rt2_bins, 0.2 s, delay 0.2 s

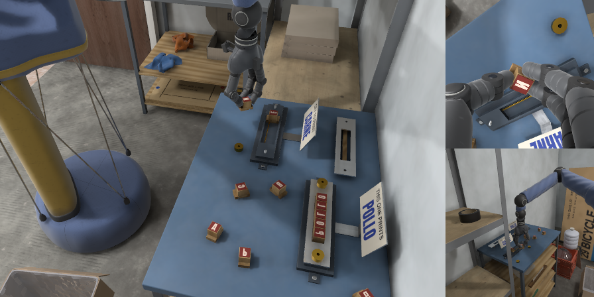R 506 -590 99, 1 0 -100, 97 24 1, 13, tips 0 -19 176, 15 12 176, -15 22 179. Base. Camera 34 -1345 761, 33 63 -70, 88 -47 -1

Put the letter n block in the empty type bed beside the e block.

0 133 121 131 128 126 197 255 128 128 128 128 128 128 128 128 128 128 128 128
